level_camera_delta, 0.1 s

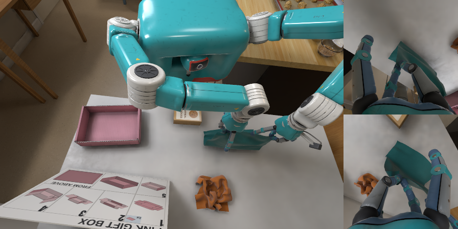R 239 582 243, 0 100 0, 99 0 -14, 0, tips 0 -5 124, 75 0 121, 0 7 124, -75 0 122. L 417 580 220, 1 100 0, -13 1 -99, 0, tips 0 4 125, 75 0 122, 0 -7 128, -76 0 122. Base. Camera 1488, 4 88 47, 100 -5 0

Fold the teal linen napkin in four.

R499503496500500500500t500517489i500500500m500479486r500500500 L500503497500500500500t500482488i501500500m500530482r499500500 B500500500
